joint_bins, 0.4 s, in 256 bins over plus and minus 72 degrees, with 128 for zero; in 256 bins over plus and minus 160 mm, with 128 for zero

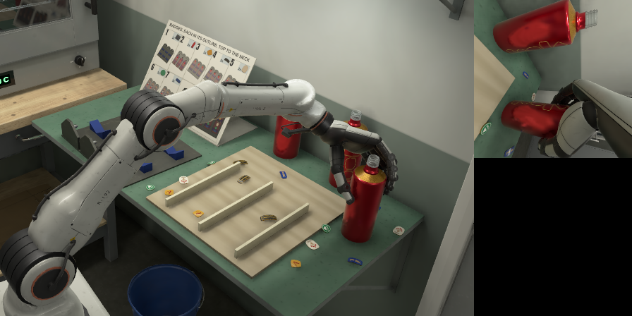R joints -3 41 64 -75 63 7, 833 -155 137, -12 -70 -71, 99 -17 0, 80, tips 21 15 177, 30 117 178, 6 114 178, -17 111 172, -39 110 155. Torso joints 467. Base. Camera -144 -826 949, 53 65 -55, 80 -60 7

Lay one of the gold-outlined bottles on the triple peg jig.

128 127 128 129 128 127 112 130 153 124 127 115 126 128 123 126 128 128 128 128 130 128 128 128 128 128
